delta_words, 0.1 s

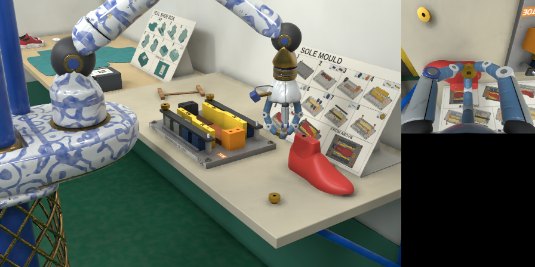R 210 536 1245, 1 100 0, 6 0 100, 23, tips 0 -18 146, 18 10 146, -17 9 145. Base. Camera 1487, -1 40 92, 100 1 0

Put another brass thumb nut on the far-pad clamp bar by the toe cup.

R left 9 up 10 away 40 ccw 21 close 15t500510495i486492493m514492492 B500500500
